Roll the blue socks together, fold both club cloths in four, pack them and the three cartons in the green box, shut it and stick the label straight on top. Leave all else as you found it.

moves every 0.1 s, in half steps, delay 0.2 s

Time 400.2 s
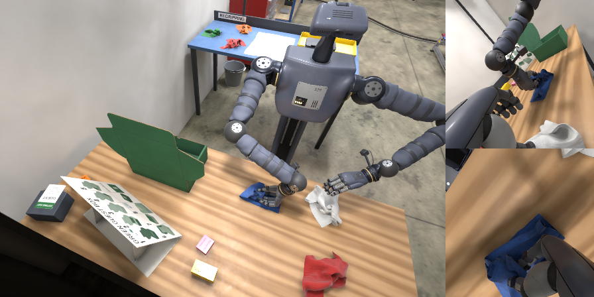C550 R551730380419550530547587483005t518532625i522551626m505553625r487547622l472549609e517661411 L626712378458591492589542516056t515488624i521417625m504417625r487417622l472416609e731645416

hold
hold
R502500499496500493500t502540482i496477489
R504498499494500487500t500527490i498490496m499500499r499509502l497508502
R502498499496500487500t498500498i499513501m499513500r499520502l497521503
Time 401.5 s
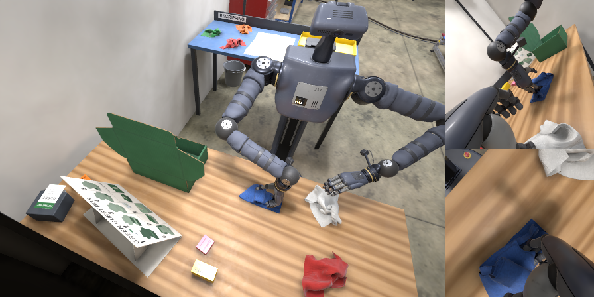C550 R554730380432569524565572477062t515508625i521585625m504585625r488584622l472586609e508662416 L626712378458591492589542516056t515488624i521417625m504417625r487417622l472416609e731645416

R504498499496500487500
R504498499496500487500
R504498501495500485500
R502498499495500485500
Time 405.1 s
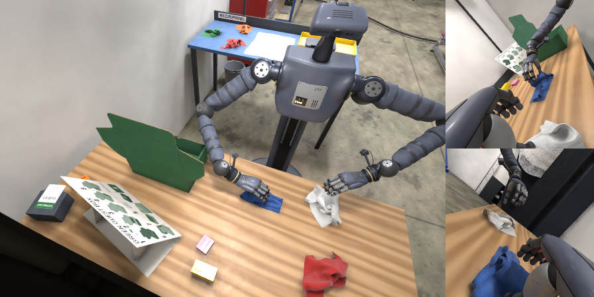C550 R549730380546587481580450468064t515507624i521586625m504586625r488586622l472589609e482682467 L626712378458591492589542516056t515488624i521417625m504417625r487417622l472416609e731645416

hold
R500502500501500502500t500504500i500496500m500496500r500496500l500497500
R500504500501500504500t500505500m500495500r500495500l500496500
R502506499504500505500i500495500m500495500l500496500
R502506499504500505500t500504500i500495500m500495500r500495500l500496500
R502506499502500506500t500504500i500495500m500495500r500495500l500496500
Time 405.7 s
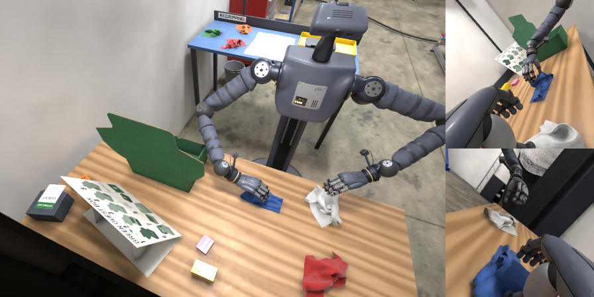C550 R549731380544588482581452467057t515511624i521583625m504582625r488583622l472585609e482681466 L626712378458591492589542516056t515488624i521417625m504417625r487417622l472416609e731645416

R502506499t500504500i500495500m500495500r500495500l500496500
R502506499501500504500t500504500i500495500m500495500r500495500l500496500
R502506499502500506500t500504500i500495500m500495500r500495500l500496500
R502506499502500506500t500504500i500495500m500495500r500495500l500496500
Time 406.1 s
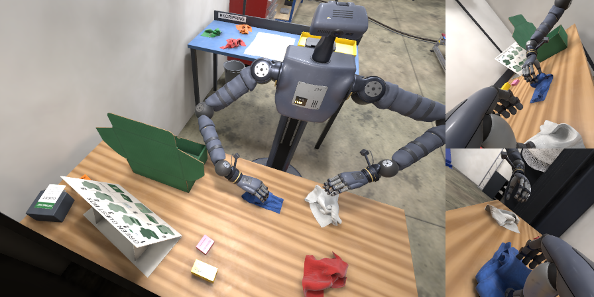C550 R549732380541590483583456466045t515516624i521576626m504576625r488576622l472580609e482681465 L626712378458591492589542516056t515488624i521417625m504417625r487417622l472416609e731645416

R502506499501500504500t500504500i500494500m500495500r500494500l500496500
R502506499t500504500i500495500m500495500r500494500l500496500
Rt500504500i500494500m500495500r500494500l500496500
R501506502t500504500i500494500m500495500r500494500l500496500
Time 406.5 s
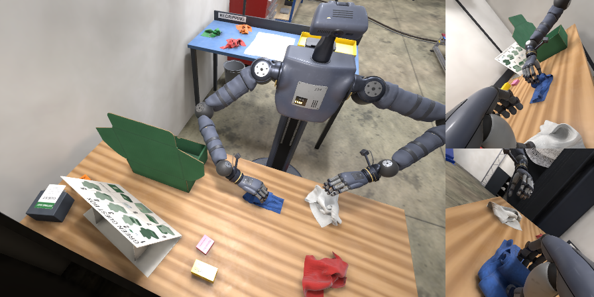C550 R549733380538591484585459466034t515521624i521570626m504570625r488569622l472575609e482680464 L626712378458591492589542516056t515488624i521417625m504417625r487417622l472416609e731645416

R501506502499500498500t500504500i500494500m500495500r500494500l500495500
Rt500504500i500494500m500495500r500494500l500495500
R500506500499500496500t500504500i500494500m500495500r500494500l500495500
Rt500504500i500493499m500495500r500494500l500494500
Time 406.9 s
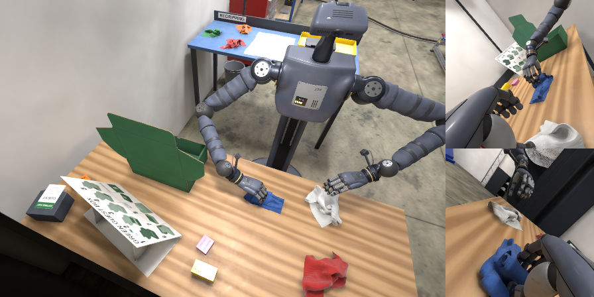C550 R549734380538591484584459466023t515526624i521563626m504564625r488562622l472569609e482680464 L626712378458591492589542516056t515488624i521417625m504417625r487417622l472416609e731645416

Rt500504500m500495500l500494500
R500506500499500498500t500504500m500496500l500494500
Rt500504500l501495500
Rt500504500i500498500
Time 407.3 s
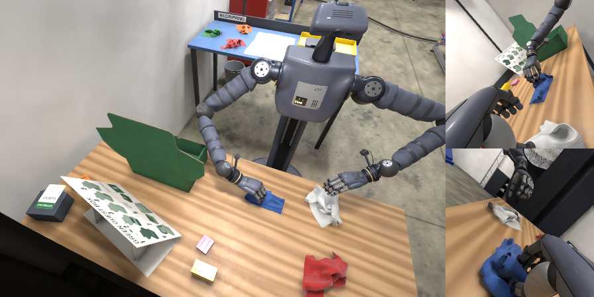C550 R549734380540590484584457466014t515530624i521558625m504558625r488557622l472562610e482681465 L626712378458591492589542516056t515488624i521417625m504417625r487417622l472416609e731645416

Rt500504500
Rt500505500
Rt500506500
Rt501513496i500491497m500495498r500494499l500494500
Rt502523491i499485495m500492497r500493499l500493500
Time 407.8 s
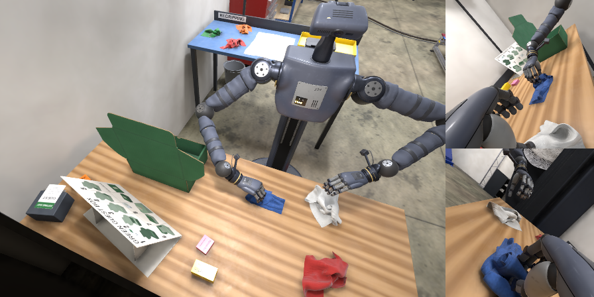C550 R549734380540590483584457466011t515533625i521559626m504558626r488557622l473559610e482681465 L626712378458591492589542516056t515488624i521417625m504417625r487417622l472416609e731645416

Rt502523491i499484495m500491497
Rt501518493i499487495m500493497
Rt501516495i499488496
Rt501513496i499490497m501495498r500497500l500499500
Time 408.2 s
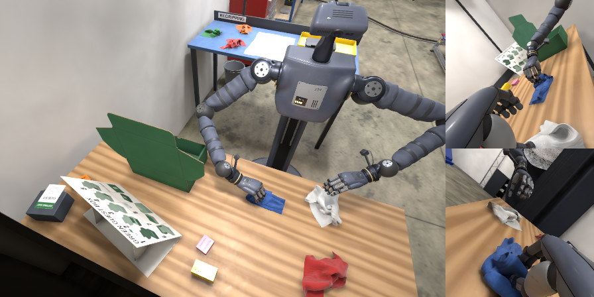C550 R549734380540590483584457466007t516535624i521558626m503556626r487551622l473552610e483681465 L626712378458591492589542516056t515488624i521417625m504417625r487417622l472416609e731645416

Rt500510497i499491497
Rt500509498i500492498m501496499
Rt500507498i500493498m500496499
Rt500506499i500494498l500499500
R502498499504500505500t500505499
R502492499507500515500m500497499
R502484499509500522500t500505499i500495499r500498499
